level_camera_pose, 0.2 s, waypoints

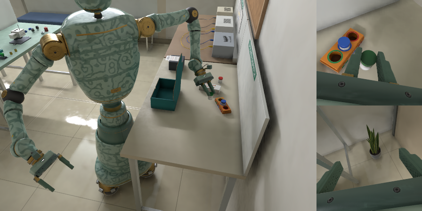R -436 864 572, 76 56 -34, -41 0 -91, 110. L 307 820 1123, 41 56 -71, -86 0 -50, 29. Base. Camera 919, -1 63 78, 100 2 0
R391716393576556466459500409110 L577705531541556429414500450029 B500500500

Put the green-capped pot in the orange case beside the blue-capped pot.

L579703545548557434419500442000
